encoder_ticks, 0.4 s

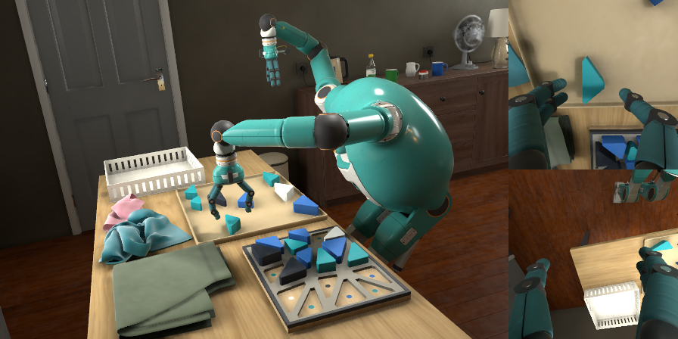R joints 84 131 -15 109 -44 115 119, 299 -400 1093, 0 0 -100, 0 100 0, 126, tips 0 -75 146, 12 74 147, -12 74 147. L joints 118 76 -82 90 -80 86 -136, 578 286 827, 0 0 -100, -100 -6 0, 77, tips 0 48 145, 12 -46 146, -12 -46 146. Torso joints 321. Base. Camera 658 1480 1361, -12 -94 -33, -98 16 -9
3001,3537,1879,3284,1542,3359,3407,126,0,-75,146,12,74,147,-12,74,147,3392,2911,1111,3069,1137,3029,496,77,0,48,145,12,-46,146,-12,-46,146,321,0,0,2048

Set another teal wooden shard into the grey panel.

3001,3537,1879,3284,1542,3359,3407,126,0,-75,146,12,74,147,-12,74,147,3387,2910,1110,3070,1134,3023,500,53,0,37,146,12,-36,146,-12,-36,147,321,0,0,2048
